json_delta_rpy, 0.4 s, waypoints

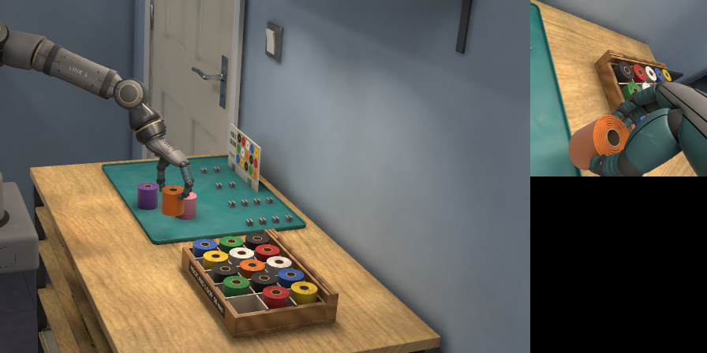R 468 5 117, 0 0 -100, 58 -81 0, 42, tips 12 11 104, 18 65 105, 4 65 105. Base. Camera -61 -1634 803, 38 85 -35, 92 -39 7

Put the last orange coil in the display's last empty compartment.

{"arm": {"position": {"x": 8.1, "y": -162.7, "z": 9.8}, "rotation": {"roll": -0.2, "pitch": 0.4, "yaw": 0.9}, "grip": 0.34, "thumb": {"thumb_x": 1.1, "thumb_y": 17.5, "thumb_z": -3.0}, "index": {"index_x": -0.7, "index_y": -10.4, "index_z": -1.2}, "middle": {"middle_x": 0.3, "middle_y": -6.1, "middle_z": -1.2}}, "base": {"forward": 0.0, "left": 0.1, "turn_left": 0.0}}
